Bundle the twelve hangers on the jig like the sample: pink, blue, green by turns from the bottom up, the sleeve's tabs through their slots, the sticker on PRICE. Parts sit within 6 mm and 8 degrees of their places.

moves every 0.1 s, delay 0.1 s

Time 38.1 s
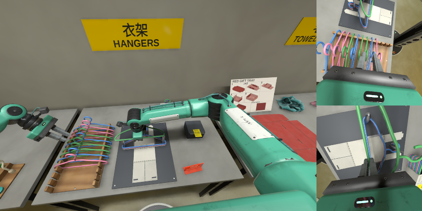C543 R475657345500600509489491599006e566583338 L383633330558582502511495401021e340573237

R506501503496500500500 L497518497
L500505499
R502499499500500500500
L501498498
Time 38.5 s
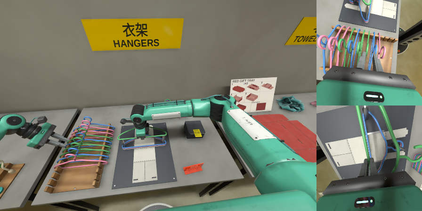C543 R478658347500600501489499599006e569585337 L380641328557582506511500401021e340573234

R501499499
hold
hold
R500500498
hold
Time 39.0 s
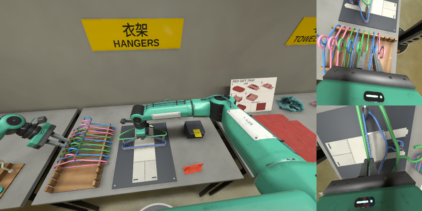C543 R478658347501600501489499599006e568585338 L380641328557582506511500401021e340573234

hold
hold
R502505500501500500500 L504500490
R503513500 L506501479501500500500
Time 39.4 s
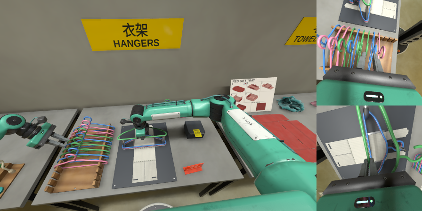C543 R477658347501600501489499599006e568585338 L380641328557582506511500401021e340573234

R502524499501501500500 L508502471
R501531499e493514496 L510504469501500500500
R501536500501500500500 L513511477501500500500
R501536501 L515516488
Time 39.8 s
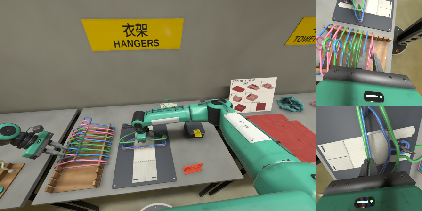C543 R478670347501600502490498599006e567590337 L383643317557582507511501401021e339567227

R501533500 L514516497
R502525500 L512514500
R502515499 L508509500
R501505499 L504503499
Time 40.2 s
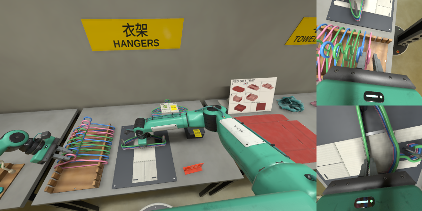C543 R478683347501600503489497599006e565597334 L388650315557582507511501401021e339568226

L502500499
hold
hold
R501499499500500500511 L501498499500500500478
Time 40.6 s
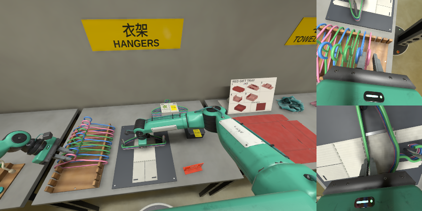C543 R478684347501600503489497599006e565598334 L389651316557582507511501401021e339569227

L501498499
R501499499
hold
R501497499 L501497499
R501485499 L501485499
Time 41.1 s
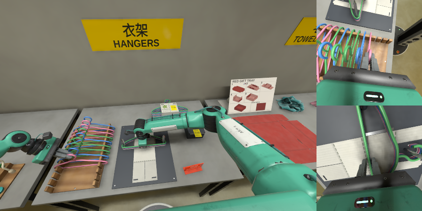C543 R478684347501600503489497599017e565598334 L389650315557582507511501401006e339569227

R500472499501500500513 L501469499
R497461495504500500500e501478508 L501456498
R492456490508500501500 L503450499499500500500
R486461486513500501500 L508455507494500499500
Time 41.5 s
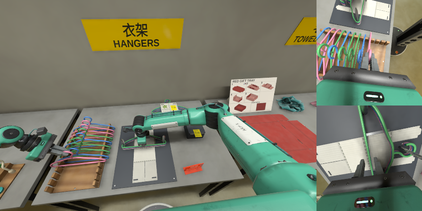C543 R477673346501600505489495599030e566592335 L389639315557582507511501401006e339564224

R482468483516500502500 L515466515489500499500
R480472481517500502500 L521478522485500498500e503528544
R480472481517500502500 L524486525483500498500
R480471480518500501500 L525490526482501498500
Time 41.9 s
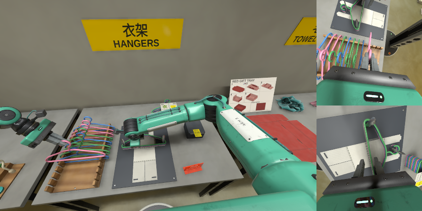C543 R470658340498596527490473596030e560584338 L394624321558581496511487401006e339569233

R481470480518500501500 L525492524481500498500
R480469480517499502500 L525492524482500498500
R481470480517499502500 L525491524482500498500
R484474482515500502500 L526491525482500498500
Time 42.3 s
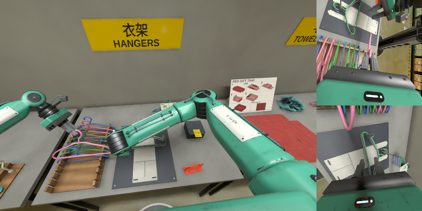C543 R461646332496586551490449586030e547579338 L404621332560575474510460409006e345580256

R487480486512500501500e471488495 L528491525482500498500
R493488492507500501500 L533492526482500498500
L539493527483500498500e535508552
L545495526486500499500e536507546
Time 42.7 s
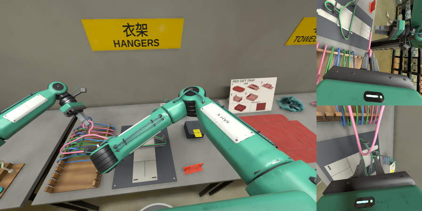C543 R455637326494576565491435575030e536574336 L415617343562563454508437423006e357586278

L548497522489500499500e535506540
L550501517493500499500e532506532
L550503513
L545504510499499500500
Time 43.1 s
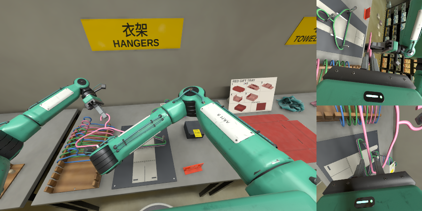C544 R454637326494576565492435575030e535574335 L435616353563553444506424435006e370589295

L536503507
R501499499 L521502503
L508500500
hold
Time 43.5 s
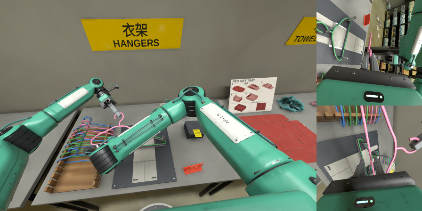C544 R454637326494576565492435575030e535574335 L449618357563553443507423436006e378591301

hold
hold
hold
hold
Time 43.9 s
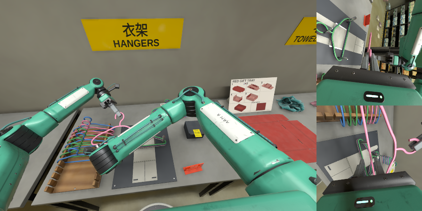C543 R454637326494576565492435575030e535574336 L450618357564553444507423436006e379591301

hold
R502499499
hold
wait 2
R495503506
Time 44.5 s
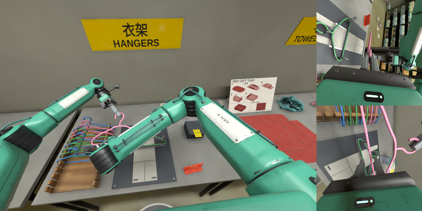C543 R455637326494576565492435575030e536574336 L450618357564553444507423436006e379591301

R489507512
R490510513
R495510511
R499506506
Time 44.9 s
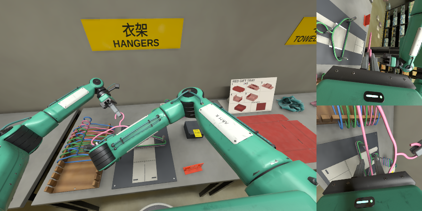C543 R451640330494576565491435575030e534575335 L450618357564553444507423436006e379591301

hold
hold
R501499499500500500470
hold
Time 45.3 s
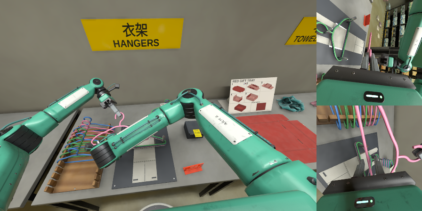C543 R451642332494576565491435575030e534576335 L450618357564553444507423436006e378591301

hold
hold
L502500498500500500516
hold
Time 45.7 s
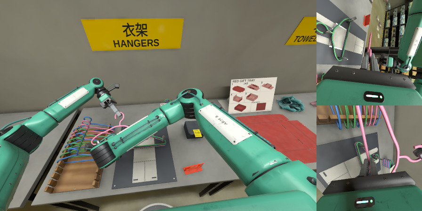C543 R451642332494576565491435575006e534576335 L449618357564553444507423436006e379591301

hold
hold
R502500498 L499497500
R505505496497500500500 L490492506501500500500
